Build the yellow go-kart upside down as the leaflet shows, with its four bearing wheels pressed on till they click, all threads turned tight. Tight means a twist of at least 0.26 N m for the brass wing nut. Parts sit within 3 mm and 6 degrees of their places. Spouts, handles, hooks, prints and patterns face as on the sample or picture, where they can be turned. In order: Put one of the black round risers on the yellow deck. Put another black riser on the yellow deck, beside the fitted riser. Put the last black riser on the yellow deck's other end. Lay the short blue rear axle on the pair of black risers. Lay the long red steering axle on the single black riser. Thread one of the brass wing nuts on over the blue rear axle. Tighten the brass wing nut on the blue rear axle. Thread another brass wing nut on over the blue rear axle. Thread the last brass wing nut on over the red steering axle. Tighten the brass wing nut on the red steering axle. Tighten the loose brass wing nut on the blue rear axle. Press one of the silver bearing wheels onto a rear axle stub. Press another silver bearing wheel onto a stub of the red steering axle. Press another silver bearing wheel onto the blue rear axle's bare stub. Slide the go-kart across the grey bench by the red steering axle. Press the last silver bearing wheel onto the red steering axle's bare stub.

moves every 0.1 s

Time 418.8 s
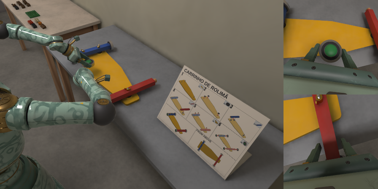C542 R458705457538589524554500416062e469644380 L425688524567571524533500406068e317634517

R498475500499499500500e502483501 L482497505485496495500
R488469502499495500500 L472496509477493495500
R476470505499491501500 L466496511471491496500
R462476508499484501500 L463497511468491497500
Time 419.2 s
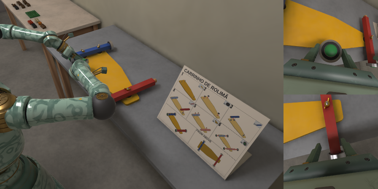C542 R454694459536590526560499420062e469637382 L414687527570571507541469414068e304638519

R450483511498479502500 L462497512467490499500
R444488512497477502500 L461496512467490503500
R442491512497476502500 L460496512467491506500
R442494511497476502500 L459496511467491508500
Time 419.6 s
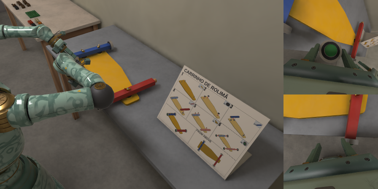C542 R431688464524592533583499444062e467634393 L397687533569571483553435445068e291641519

R442495511497476502500 L459496511467491511500
R442497511497476502500 L459496512469491515500
R442499511497476502500 L459496512470491518500
R442502511497476502500 L459496511472491520500
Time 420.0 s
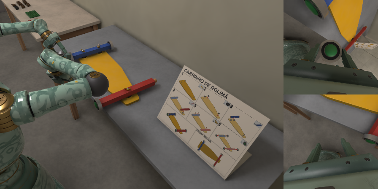C542 R406687469510594534597499476062e459634408 L380686538559570459571431486068e289640519

R442503510497476501500 L459496512474492522500
R444505510497477501500 L461496511477493523500
R449506509497479501500 L467495509481494521500
R460506506498484501500 L475496507486495517500
